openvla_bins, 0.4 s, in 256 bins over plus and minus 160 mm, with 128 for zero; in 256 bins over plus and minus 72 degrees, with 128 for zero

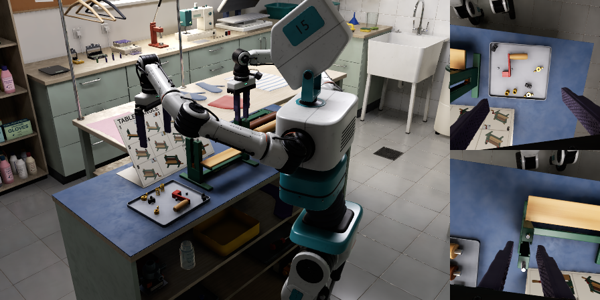R 72 -144 1904, 2 90 43, -71 32 -63, 41. L -242 -48 1549, 2 90 44, -49 39 -78, 128. Base. Camera 922, -2 -90 -44

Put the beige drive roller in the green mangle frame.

128 128 128 128 127 128 128 128 128 128 128 128 128 255 128 128 128
